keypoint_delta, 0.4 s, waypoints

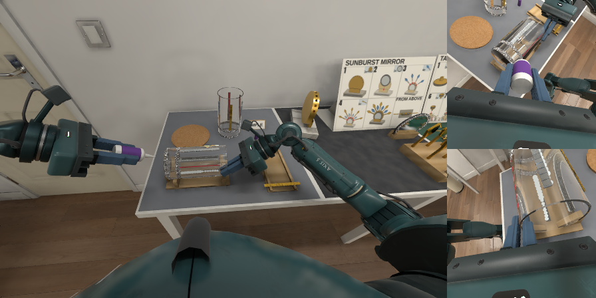R 4 389 294, -81 57 -16, -7 17 98, 6. L -213 263 245, 64 65 41, 53 0 -85, 31. Base. Head -8 45. Camera 464, 0 71 71, 100 0 0

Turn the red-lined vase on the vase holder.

R498493523502481469503492456 L500500500497500505503500496 B500500500 E500500
